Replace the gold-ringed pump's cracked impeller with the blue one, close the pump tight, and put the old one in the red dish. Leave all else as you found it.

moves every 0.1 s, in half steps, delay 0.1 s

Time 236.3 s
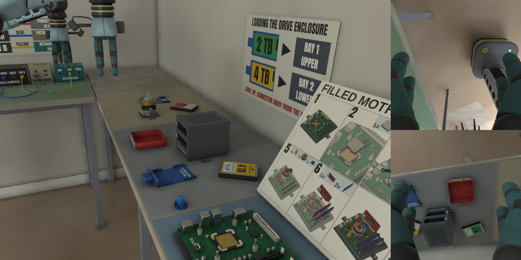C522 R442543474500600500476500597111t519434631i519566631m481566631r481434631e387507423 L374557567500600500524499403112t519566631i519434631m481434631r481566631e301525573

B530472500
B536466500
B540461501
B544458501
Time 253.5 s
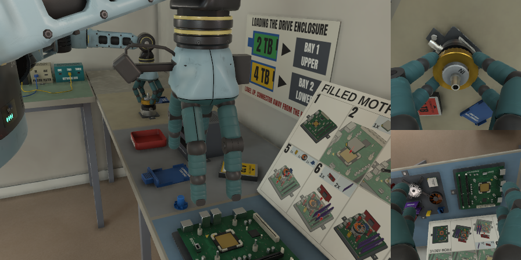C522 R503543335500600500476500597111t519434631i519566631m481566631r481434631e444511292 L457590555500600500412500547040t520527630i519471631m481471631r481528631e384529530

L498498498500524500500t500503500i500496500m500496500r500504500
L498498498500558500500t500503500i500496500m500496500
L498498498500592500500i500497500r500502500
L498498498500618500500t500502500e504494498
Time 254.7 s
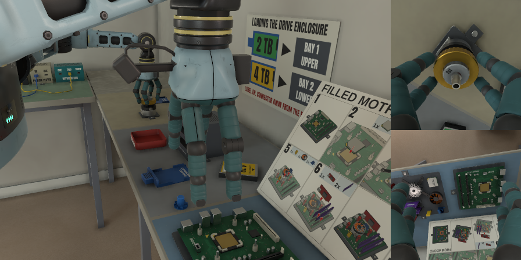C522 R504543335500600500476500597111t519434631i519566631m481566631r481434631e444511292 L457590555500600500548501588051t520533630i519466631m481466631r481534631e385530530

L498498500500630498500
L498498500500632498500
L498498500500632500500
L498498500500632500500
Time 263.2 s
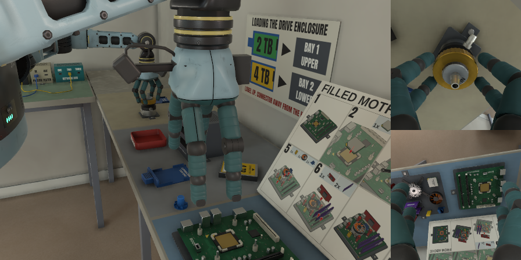C522 R504543335500600500476500597111t519434631i519566631m481566631r481434631e444511292 L457589555500600500443500418053t519535631i519466631m481466631r481534631e384530530

L498500500500474500500
L498498500500438500500t500495500e504492498
L498498500500404500500t500495500i500500501m500499500r500495500
L498498498500382500500t500495499i500508499m500508499r500492499
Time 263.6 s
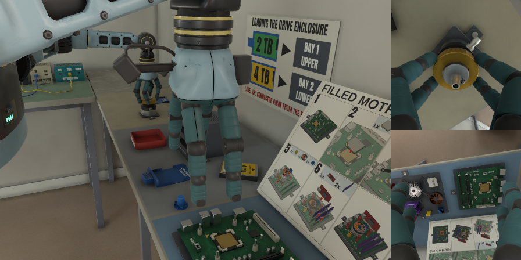C522 R504543335500600500476500597111t519434631i519566631m481566631r481434631e444511292 L457589555499600500462500407046t519531631i519469631m481469631r481531631e385530530

L498498498500372500500t500484496i500526493m500526493r500474493
L498498500500370500500t500474490i500541482m500542482r500461483
L498498500502368500500t500472489i500544478m500544478r500458479
L498498498502368500500m500543479r500458479
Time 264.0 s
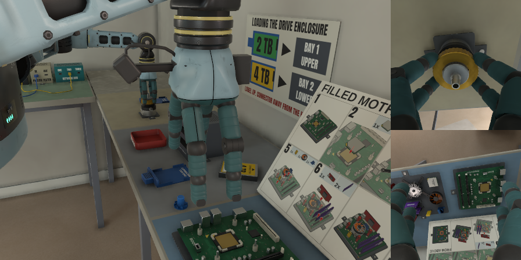C522 R504543335500600500476500597111t519434631i519566631m481566631r481434631e444511292 L457589555500600499537500407040t519528630i519471631m481471631r481528631e385530530

L498498498502368500500i500542479m500542479e502492498
L498498498500370500500
L498496500500370500500
L498496500500368500500
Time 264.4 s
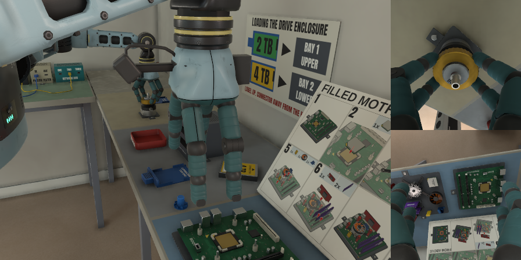C522 R504543335500600500476500597111t519434631i519566631m481566631r481434631e444511292 L457589555500600500592500461040t520527630i519471631m481472631r481528631e385529530

L498498498502368500500
L498498498502368500500
L498498498502370500500
L498498498500370500500
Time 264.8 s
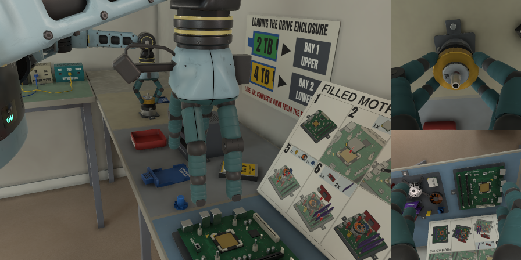C522 R504543335500600500476500597111t519434631i519566631m481566631r481434631e444511292 L457589555500600500593500538040t520527630i519471631m481472631r481528631e385529530

L498496498500368500500e506496500
L498496498500368500500
L498496498500368500500
L498496498500370500500
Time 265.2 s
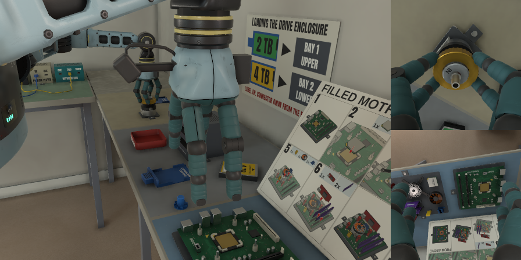C522 R504543335500600500476500597111t519434631i519566631m481566631r481434631e444511292 L457589555500600500538500592040t520527630i519471631m481472631r481528631e384529530

L498494498500368500500
L498494498500368500500e504492498
L498494498500368500500
L498492498500370500500
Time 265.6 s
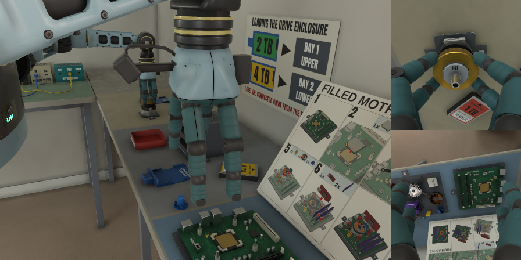C522 R504543335500600500476500597111t519434631i519566631m481566631r481434631e444511292 L457589555500600500461500592040t520527630i519471631m481472631r481528631e384529530

L498492498500376500500
L498492498500412500500
L498496498
hold
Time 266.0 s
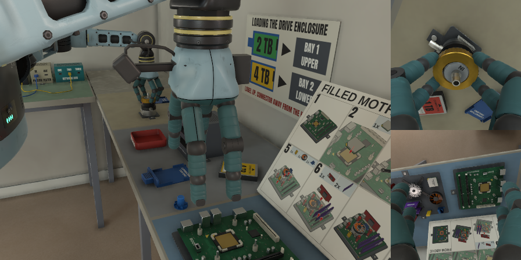C522 R503543335500600500476500597111t519434631i519566631m481566631r481434631e444511292 L457588555500600500413500550040t520527630i519471631m481472631r481528631e384529530

hold
hold
hold
L498478498500510500500
L498456500500518500500i501542479m501542479r501458479
